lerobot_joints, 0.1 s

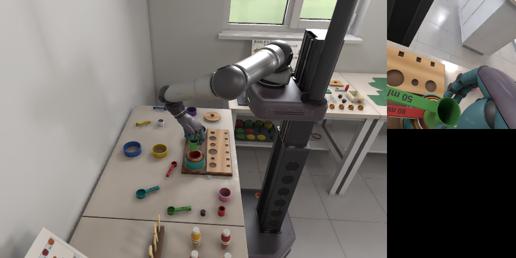R joints -54 87 -62 100 -101 -96 -20, 371 93 146, 1 -1 -100, -92 40 -1, 36, tips 15 21 124, 25 71 126, 7 72 125, -11 42 56, -22 41 51. Torso joints 888. Base. Camera 348 966 845, 2 -81 -59, -100 -4 2
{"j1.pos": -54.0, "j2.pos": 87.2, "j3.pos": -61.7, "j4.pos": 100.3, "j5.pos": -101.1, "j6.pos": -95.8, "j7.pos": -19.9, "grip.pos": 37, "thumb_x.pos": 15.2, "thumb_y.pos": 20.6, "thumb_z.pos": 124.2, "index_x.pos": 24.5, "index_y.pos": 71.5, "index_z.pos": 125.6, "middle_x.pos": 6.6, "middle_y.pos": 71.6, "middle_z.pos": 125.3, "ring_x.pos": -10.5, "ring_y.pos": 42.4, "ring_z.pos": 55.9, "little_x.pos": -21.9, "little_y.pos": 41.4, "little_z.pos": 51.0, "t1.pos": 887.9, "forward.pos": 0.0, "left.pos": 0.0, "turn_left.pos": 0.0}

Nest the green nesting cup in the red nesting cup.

{"j1.pos": -56.4, "j2.pos": 89.1, "j3.pos": -60.1, "j4.pos": 97.9, "j5.pos": -102.2, "j6.pos": -94.1, "j7.pos": -22.9, "grip.pos": 22, "thumb_x.pos": 16.0, "thumb_y.pos": 38.4, "thumb_z.pos": 120.4, "index_x.pos": 23.1, "index_y.pos": 61.5, "index_z.pos": 123.6, "middle_x.pos": 6.3, "middle_y.pos": 64.1, "middle_z.pos": 123.2, "ring_x.pos": -10.8, "ring_y.pos": 42.7, "ring_z.pos": 55.5, "little_x.pos": -21.2, "little_y.pos": 40.9, "little_z.pos": 51.8, "t1.pos": 887.9, "forward.pos": -0.1, "left.pos": 0.1, "turn_left.pos": 0.0}
